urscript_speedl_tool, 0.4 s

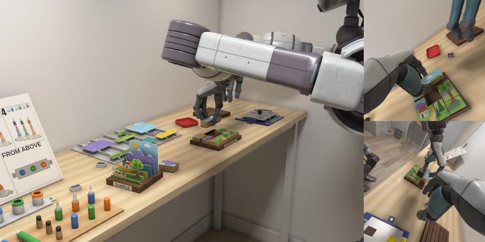R 227 436 1768, -1 100 0, -58 0 -81, 59, tips 21 18 154, 30 97 155, 5 97 155. L 111 479 1581, 1 100 0, 76 -1 -65, 26, tips 22 -33 154, 30 -80 154, 5 -79 155. Base. Camera 571, 0 30 95, 100 0 0

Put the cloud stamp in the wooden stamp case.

speedl(in_tool([0.000, 0.000, 0.000, 0.00, 0.00, 0.00]), a=5) # right
rq_move(128) # right
set_thumb([0.000, 0.000, 0.000]) # right
set_index([0.000, 0.000, 0.000]) # right
set_middle([0.000, 0.000, 0.000]) # right
speedl(in_tool([0.009, -0.004, 0.045, -0.01, -0.01, -0.09]), a=5) # left
rq_move(231) # left
set_thumb([0.000, 0.000, 0.000]) # left
set_index([0.000, 0.000, 0.000]) # left
set_middle([0.000, 0.000, 0.000]) # left
set_base([0.000, 0.000, 0.000])
